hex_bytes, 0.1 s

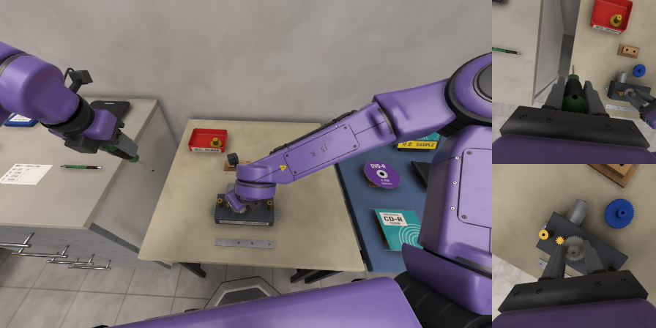R -19 501 246, -19 95 23, 79 0 62, 36. L -292 321 296, 2 95 31, 100 0 -5, 35. Base. Head -8 52. Camera 575, 0 79 62, 100 0 0

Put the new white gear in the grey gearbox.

80C8007EA8008008009DC800800800800800800BA9800800800800800
